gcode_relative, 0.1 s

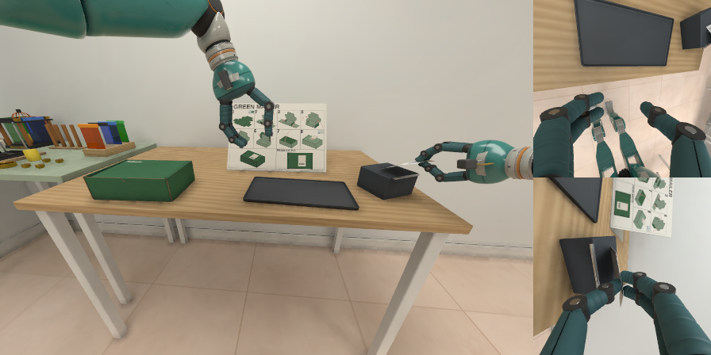R 650 -424 911, 92 27 -28, 27 9 96, 0, tips 0 -7 144, 12 5 147, -12 7 146. L 610 27 986, -6 -37 -93, -17 -91 37, 50, tips 0 34 145, 12 -33 147, -12 -33 146. Base. Head 0 24. Camera 200 0 1061, 92 0 -40, 0 -100 0

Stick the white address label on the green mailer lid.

T1 G91 G1 X-0.9 Y0.0 Z9.8
T2 G91 G1 X0.0 Y0.0 Z0.0 A0.0 B0.0 C0.0 S49.8
